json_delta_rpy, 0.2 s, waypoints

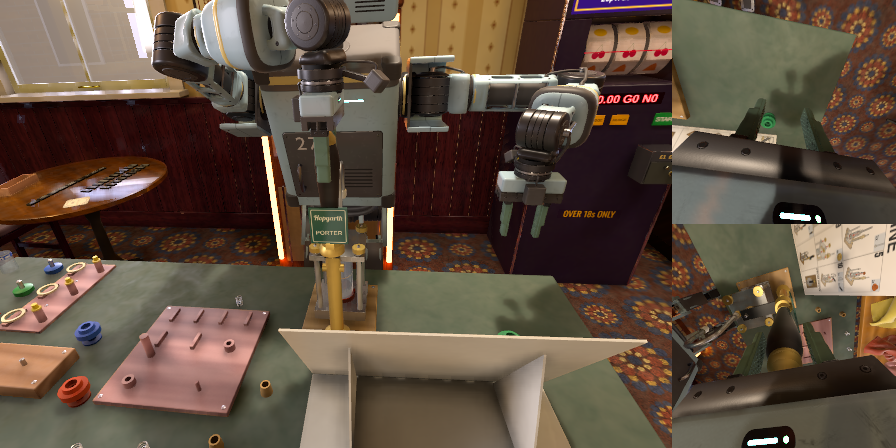R 487 45 1149, 1 0 -100, 100 -3 1, 52. L 344 420 962, 0 0 -100, 7 100 0, 50. Base. Camera 1042 137 1346, -87 -13 -47, -12 99 -5

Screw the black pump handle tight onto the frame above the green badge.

{"right": {"position": {"x": 0.0, "y": 0.0, "z": -1.0}, "rotation": {"roll": -0.5, "pitch": -0.1, "yaw": 26.0}}, "left": {"position": {"x": 0.0, "y": 0.0, "z": 0.1}}, "base": {"forward": 0.1, "left": 0.0, "turn_left": 0.0}}
